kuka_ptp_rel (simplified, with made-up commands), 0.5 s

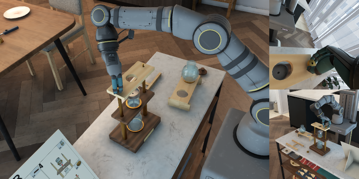R joints 2 42 16 54 22 102 -116, 491 132 304, 0 0 -100, -63 77 0, 19, tips 12 23 104, 18 55 105, 3 54 105. Torso joints 574. Base. Camera 117 589 843, 41 -60 -69, -85 -52 -5

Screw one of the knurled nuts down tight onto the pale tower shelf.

PTP_REL {A1 1.33, A2 -23.79, A3 -5.34, A4 34.16, A5 10.96, A6 -38.37, A7 33.45}
GRIP(3.3)
SET_thumb({thumb_x 0.3, thumb_y 2.9, thumb_z -0.2})
SET_index({index_x -0.3, index_y -2.7, index_z -0.7})
SET_middle({middle_x 0.0, middle_y -1.0, middle_z -0.5})
